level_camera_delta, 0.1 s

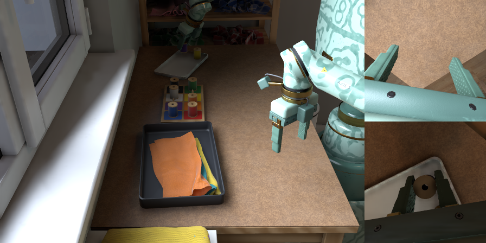R -15 664 1617, -35 90 28, 63 1 77, 29. L 248 588 811, 1 100 0, 82 -1 57, 80. Base. Camera 715, -1 54 84, 100 3 0

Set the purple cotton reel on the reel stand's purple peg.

R499481498500500500495 L500500500 B500500500
